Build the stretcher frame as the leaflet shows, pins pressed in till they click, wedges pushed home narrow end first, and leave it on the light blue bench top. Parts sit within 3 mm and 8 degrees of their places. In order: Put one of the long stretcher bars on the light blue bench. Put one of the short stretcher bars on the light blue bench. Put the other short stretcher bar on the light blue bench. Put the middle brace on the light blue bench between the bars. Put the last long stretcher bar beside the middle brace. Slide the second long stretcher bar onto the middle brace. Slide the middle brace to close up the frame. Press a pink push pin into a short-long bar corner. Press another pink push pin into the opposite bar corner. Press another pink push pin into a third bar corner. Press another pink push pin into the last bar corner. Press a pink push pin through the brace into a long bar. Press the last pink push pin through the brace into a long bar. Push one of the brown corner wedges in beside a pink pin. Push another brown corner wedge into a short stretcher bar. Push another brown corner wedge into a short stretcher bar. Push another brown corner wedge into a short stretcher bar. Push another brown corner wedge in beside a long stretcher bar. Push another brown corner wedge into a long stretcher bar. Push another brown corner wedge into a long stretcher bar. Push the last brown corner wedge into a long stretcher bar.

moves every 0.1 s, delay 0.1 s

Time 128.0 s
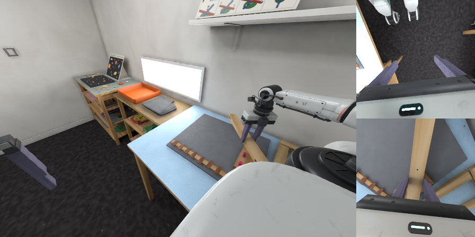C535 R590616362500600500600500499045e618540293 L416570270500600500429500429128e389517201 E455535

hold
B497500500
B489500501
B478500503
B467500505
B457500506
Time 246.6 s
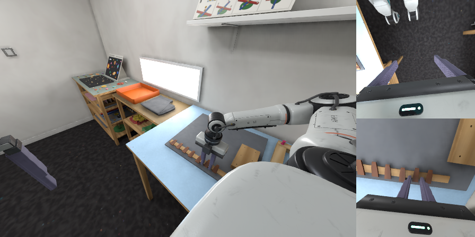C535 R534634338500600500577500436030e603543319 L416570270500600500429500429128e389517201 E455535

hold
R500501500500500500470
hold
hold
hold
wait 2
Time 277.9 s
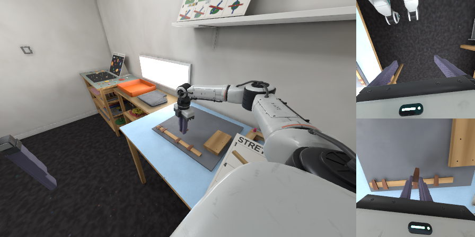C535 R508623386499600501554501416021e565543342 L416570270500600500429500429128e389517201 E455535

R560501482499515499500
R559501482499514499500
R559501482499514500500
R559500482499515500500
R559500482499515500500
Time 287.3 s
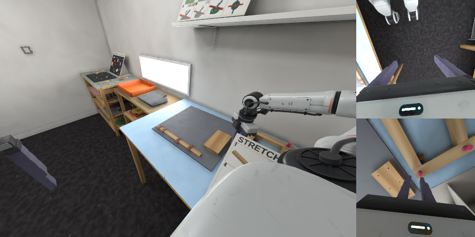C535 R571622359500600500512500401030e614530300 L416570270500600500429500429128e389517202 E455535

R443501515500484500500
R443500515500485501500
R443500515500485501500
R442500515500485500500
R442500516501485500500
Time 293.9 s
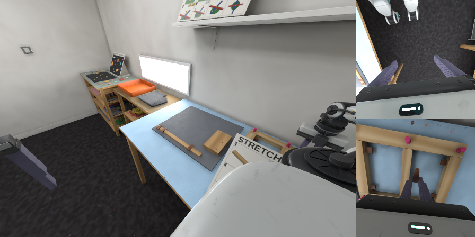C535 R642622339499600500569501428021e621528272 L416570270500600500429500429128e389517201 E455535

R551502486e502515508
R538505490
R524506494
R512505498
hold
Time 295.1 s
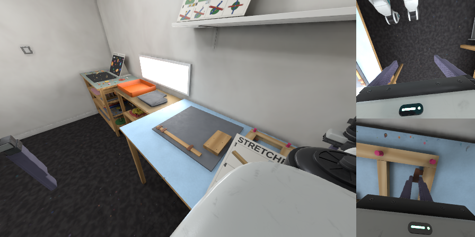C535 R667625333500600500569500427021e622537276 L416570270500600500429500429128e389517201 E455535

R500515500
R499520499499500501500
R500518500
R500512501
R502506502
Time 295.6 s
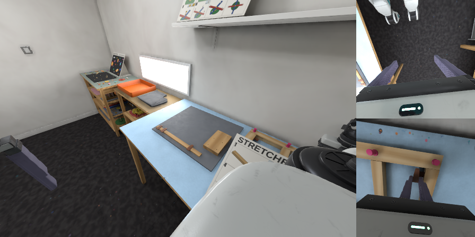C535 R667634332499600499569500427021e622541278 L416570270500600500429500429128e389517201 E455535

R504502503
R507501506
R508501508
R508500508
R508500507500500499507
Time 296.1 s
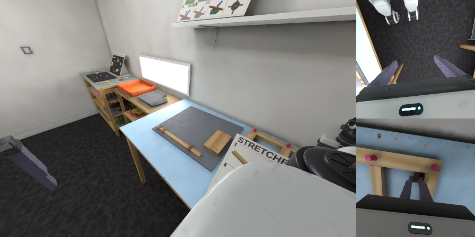C535 R670635335499600500569500427021e621545283 L416570270500600500429500429128e389517201 E455535

R506500506
R505500504
R503500502
R501500501
hold
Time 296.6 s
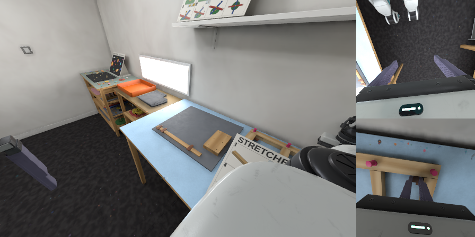C535 R672635338500600500569500427021e619547289 L416570270500600500429500429128e389517201 E455535

hold
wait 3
R500500500500500500510
R500500500500500500506
hold
hold
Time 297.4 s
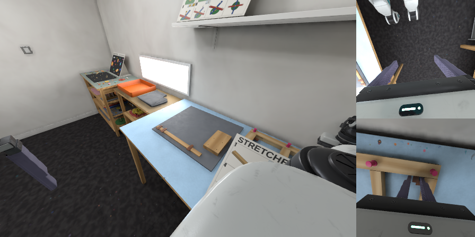C535 R672635338500600499569500427031e619547289 L416570270500600500429500429128e389517201 E455535

hold
hold
R500499500
R500498500
R500492500
R500484500
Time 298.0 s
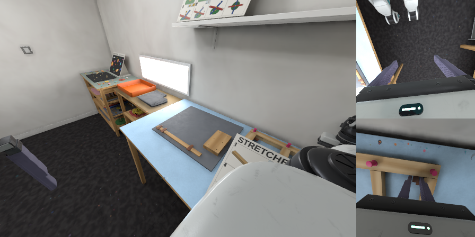C535 R672634338500600500569500427027e619547289 L416570270500600500429500429128e389517201 E455535

R498477500500498500500
R494474501500496500500
R483477504500491501503
R467485507500483501500e503481479
R454493509500476500500e503484476
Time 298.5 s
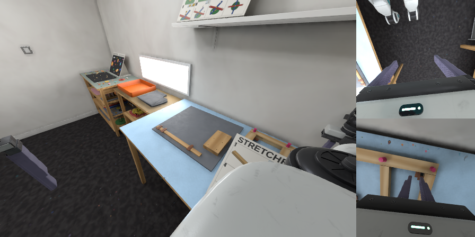C535 R669623339500600500574500433027e621538284 L416570270500600500429500429128e389517202 E455535

R446497511500472500500e501486480
R442500513500470501500e500490489
R440501513500469502500e500494496
R440500513500469501500
R441500512500469501500
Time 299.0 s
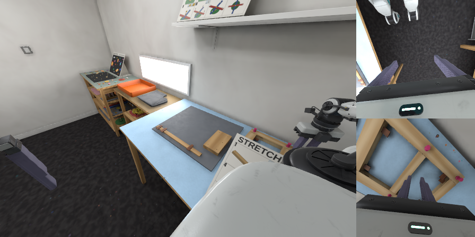C535 R640621344500600500598500479030e622530275 L416570270500600500429500429128e389517202 E455535

R440500512500469501500
R440501513500469501500e498501514
R441501513500469501500e498505517
R441500513500470501500e497505520
R441500512500470501500e495505525
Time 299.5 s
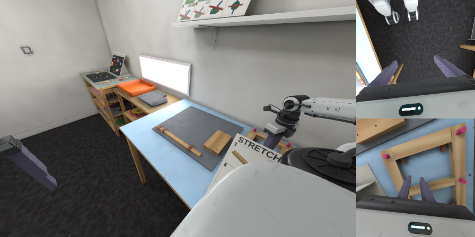C535 R607621351501600500593499537030e620529281 L416570270500600500429500429128e389517202 E455535

R441500512500469501500e493506529
R441500512500469501500e491509532
R441500512500469501500
R441500513500470501500
R442500512500470500500
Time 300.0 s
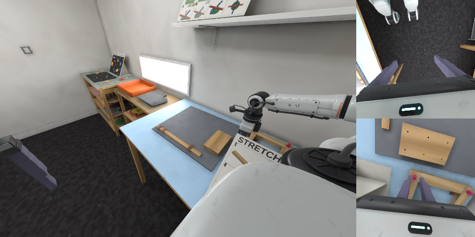C535 R575621358500600500556500583030e616533298 L416570270500600500429500429128e389517202 E455535

R441500512500469500500
R441500512500469500500
R441500513500470501500
R441500513500470501500
R441500512501469500500
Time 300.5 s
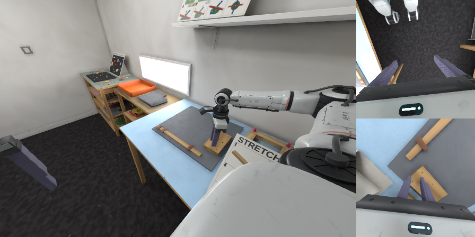C535 R543621364500600500501500600030e602540320 L416570270500600500429500429128e389517201 E455535

R441500512501469500500
R442500513501470500500
R442500513500470501500e452509526
R446499512500472501500e454504521
R453499510501475500500e457504516
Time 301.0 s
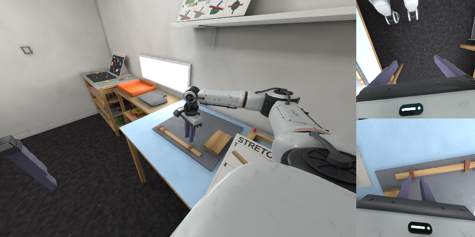C535 R514621370500600500451500587030e577547337 L416570270500600500429500429128e389517201 E455535

R466500506501482500500
R482500504501491501500
R494500502501496501500
R498500501
hold
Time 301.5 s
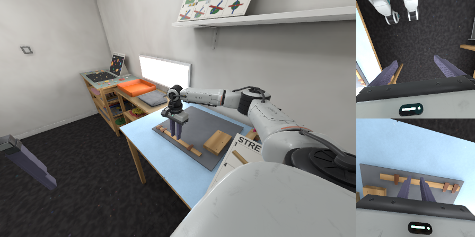C535 R495620374500600500424500565030e563549342 L416570270500600500429500429128e389517202 E455535

hold
hold
R501500500 B504500500
B515500498
B530500497
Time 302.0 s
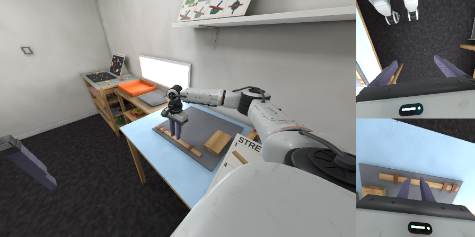C535 R495620374499600500424499565030e563549342 L416570270500600500429500429128e389517202 E455535

B544500495
B553500495
B556500494
B554499494
B546499495
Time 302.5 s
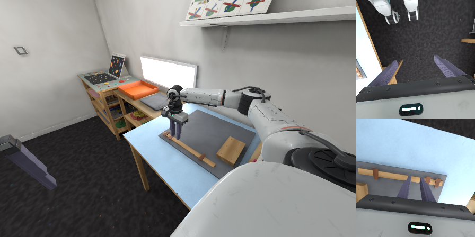C535 R495621374500600500424499565030e565549340 L416570270500600500429500429128e392517199 E455535

B534500497
B519500498
hold
hold
hold
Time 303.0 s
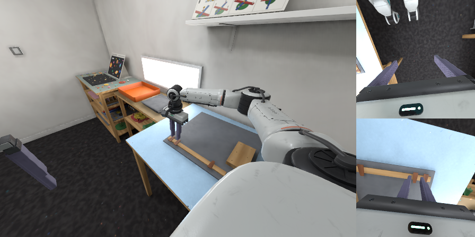C535 R495621374500600500424500565030e563549342 L416570270500600500429500429128e390517201 E455535

hold
hold
hold
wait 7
R500500499
hold
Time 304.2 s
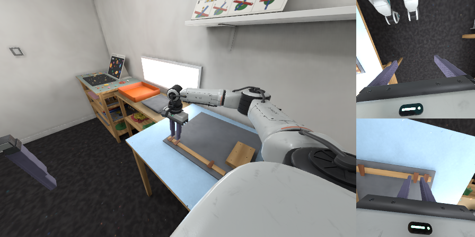C535 R495621374499600500424499565030e563549342 L416570270500600500429500429128e389517201 E455535

hold
hold
R500501500
R500502500
R499505501
R498507501
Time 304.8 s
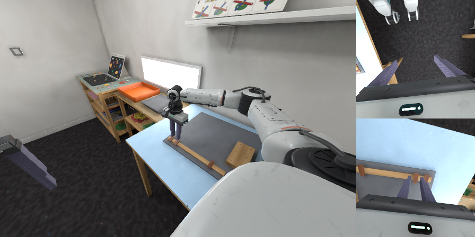C535 R495621374499600500424499565030e563549342 L416570270500600500429500429128e389517202 E455535

R498507500
R498506500
R499504500
hold
hold
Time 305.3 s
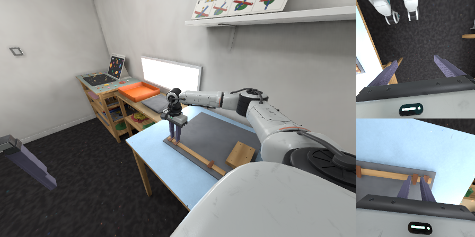C535 R494624374500600500424500565030e562550342 L416570270500600500429500429128e389517201 E455535

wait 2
R500503500
R500506500
R500512500
R501517501
R501518501
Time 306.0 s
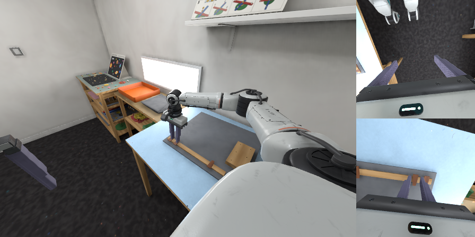C535 R494627374499600500424499565030e562551342 L416570270500600500429500429128e389517202 E455535

R500515500
R500511500
R500507500
R500504500
hold
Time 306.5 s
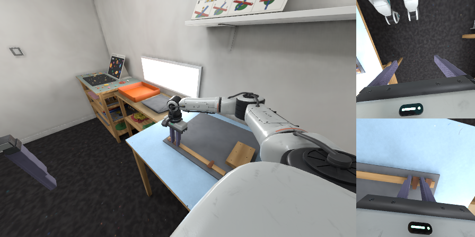C535 R494634374500600500424500565030e561553342 L416570270500600500429500429128e389517201 E455535

R500500500
R500500500500500500470
hold
hold
hold
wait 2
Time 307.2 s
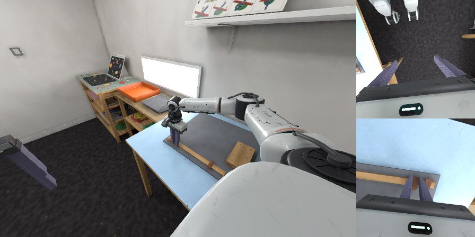C535 R494635374500600500424500565020e561553342 L416570270500600500429500429128e389517201 E455535

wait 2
R500499500
R500496500
R502489500
R506484499
R519484497
R532487496
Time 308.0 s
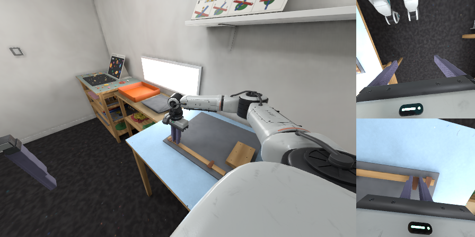C535 R496629374499600501424499565020e563552342 L416570270500600500429500429128e389517201 E455535

R545492495
R554496493499501499500
R558498492
R558498492
R558498493500501500500
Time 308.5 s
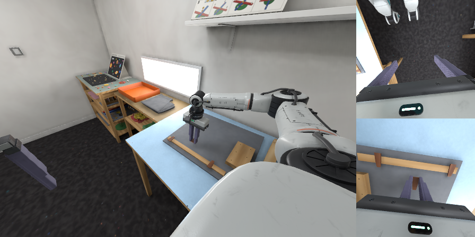C535 R523626371500600500425499566020e585547334 L416570270500600500429500429128e389517201 E455535

R558498493
R558498492499501500500
R558498493
R558498493e526489468
R558498493500501499500
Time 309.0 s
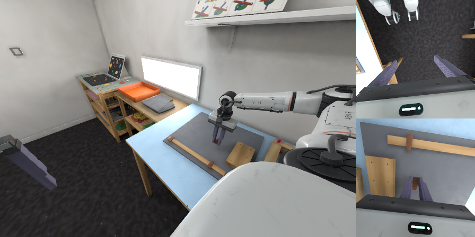C535 R555625367499600500426499567020e605538317 L416570270500600500429500429128e389517201 E455535

R558498492
R559498492
R558497493499501499500
R558498493
R558498493500501500500e509496476
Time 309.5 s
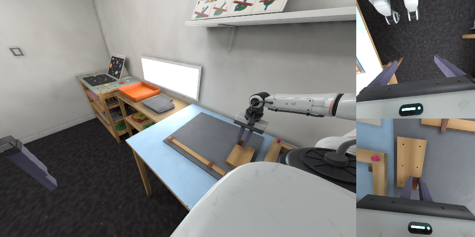C535 R584624363500600500426500568020e615532299 L416570270500600500429500429128e389517202 E455535

R558498492e508498477
R558498492500501499500e506500482
R558498493500501499500e504500486
R558498493e503502491
R558498493500501499500e503506493
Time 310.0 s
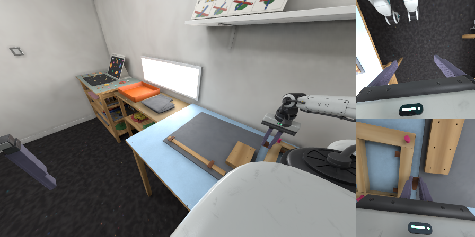C535 R619622359499600500428500569020e619530288 L416570270500600500429500429128e389517201 E455535

R554499493
R549501494
R535503496
R521505498
R510504500
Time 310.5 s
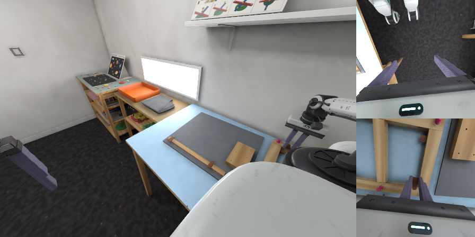C535 R644624356500600500428500569020e620535288 L416570270500600500429500429128e389517201 E455535

R503502500
R500501500
R500501500500501500500
R500500500
hold
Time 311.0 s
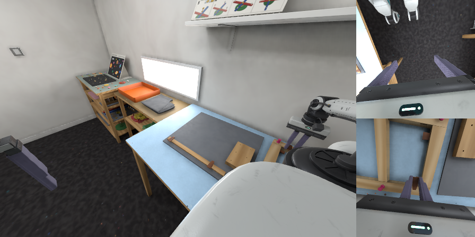C535 R645625356500600500429500570020e619535289 L416570270500600500429500429128e389517201 E455535

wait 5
R500503500500500501507
R500507500
R499514499
R499518499
R499518499
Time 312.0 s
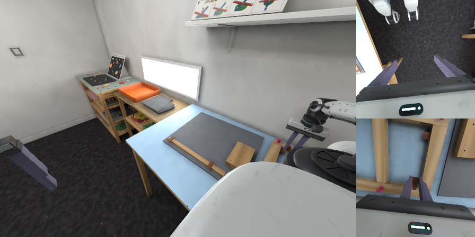C535 R645628356499600500429499570021e619537289 L416570270500600500429500429128e389517201 E455535

R500514500
R501509501500499500507
R502505501
R504502504
R505500506
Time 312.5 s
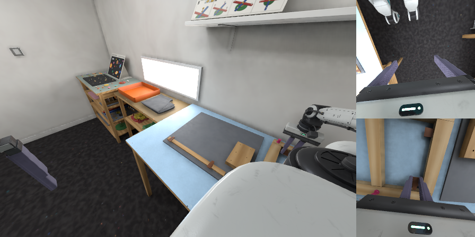C535 R645634356499600500428499569021e619540291 L416570270500600500429500429128e389517201 E455535

R506500507
R508501507
R508501507
R507500507
R505499505
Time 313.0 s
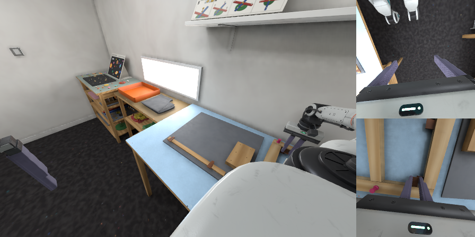C535 R649635359499600500428499569021e617542297 L416570270500600500429500429128e389517201 E455535

R502500503501500499500
R501500501
hold
hold
hold
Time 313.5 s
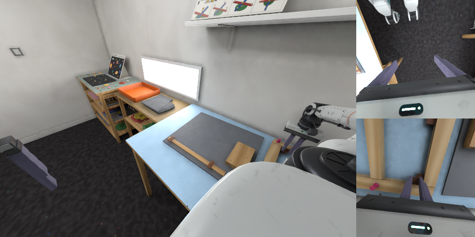C535 R650635361500600501428499569021e616543298 L416570270500600500429500429128e389517201 E455535

hold
R501500501
hold
R501500501
R500500501499500500510
R500500500500500500506
hold
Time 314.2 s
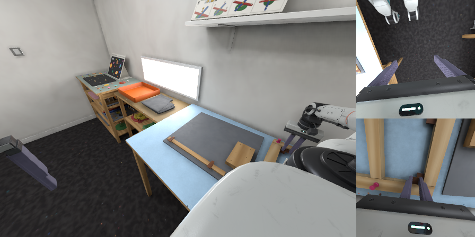C535 R651635361500600500428500570021e616543299 L416570270500600500429500429128e389517202 E455535

hold
hold
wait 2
R500499500
R500496500
R500489500
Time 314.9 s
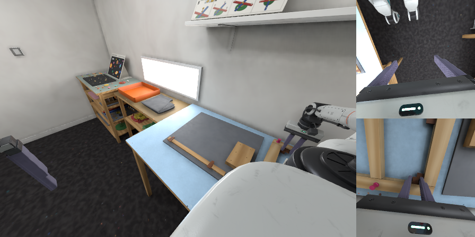C535 R651634361500600501428499570027e616543299 L416570270500600500429500429128e389517201 E455535

R500481500
R497476500499502500500e502492494
R491475502500505500503
R479480505500511500500
R465487507500518501500
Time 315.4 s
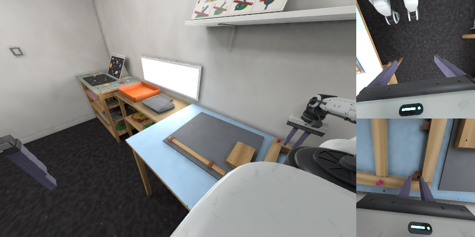C535 R649624362500600500431500572027e617538296 L416570270500600500429500429128e389517201 E455535

R453495509500524501500
R446499511500528501500
R443500512499530501500e497494505
R443500512500530501500e496496510
R443501511500530501500e495497512
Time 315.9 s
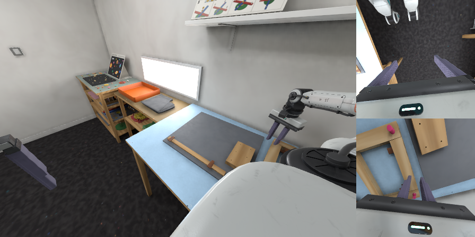C535 R624620367500600500469500595030e617531295 L416570270500600500429500429128e389517202 E455535

R443501511500530501500e494501515
R443500511500530501500e492502519
R443500511500530500500e490505522
R443500511500530500500
R443500512500530501500
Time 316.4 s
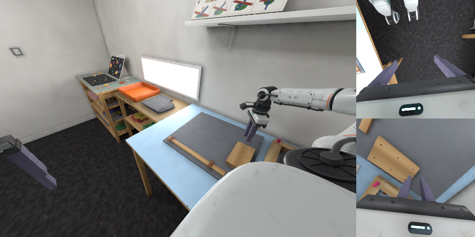C535 R592620372500600500525500597030e613532303 L416570270500600500429500429128e389517202 E455535

R443500511500530501500
R443500511500530501500
R443500512500530500500
R443501512500529500500
R443501511500529501500
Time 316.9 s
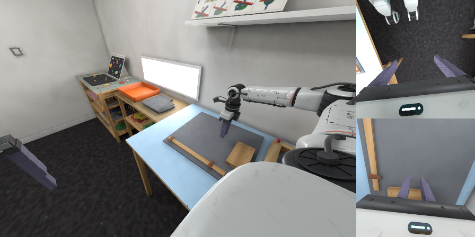C535 R561620379500600500573500569030e603538318 L416570270500600500429500429128e389517202 E455535

R444500511500530501500
R443500512500530500500
R443500512500530500500e460513527
R443500511501530500500
R443499512501530500500
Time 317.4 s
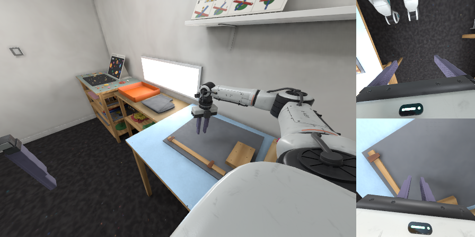C535 R530621385500600499598501520030e584547334 L416570270500600500429500429128e389517201 E455535

R443500511500529500500
R443500511500529500500
R444500511501530500500
R445500511501529500500
R452500510501525500500
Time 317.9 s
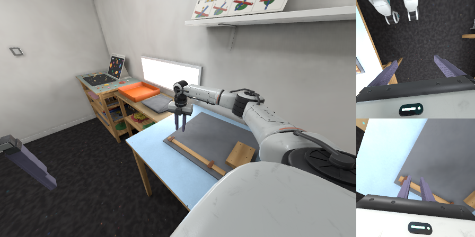C535 R499621391500600499593500464030e556552343 L416570270500600500429500429128e389517201 E455535

R462500508501520500500
R477500506501512500500
R489500503501505501500
R496500502501502501500
hold
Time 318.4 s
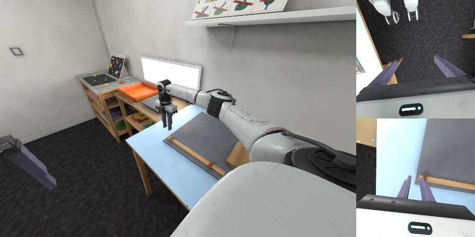C535 R481621394500600499578500437030e536552343 L416570270500600500429500429128e389517202 E455535

R500500500
hold
B498500500
B490500502
B476500506
B462500509
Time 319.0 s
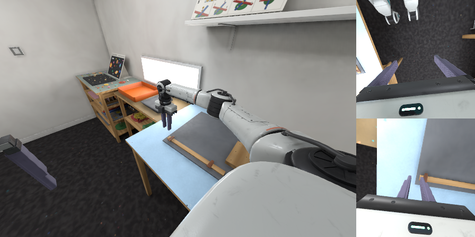C535 R481621394500600500577500437030e537552343 L416570270500600500429500429128e390517201 E455535

B457500510
B463499509
B477499506
hold
hold
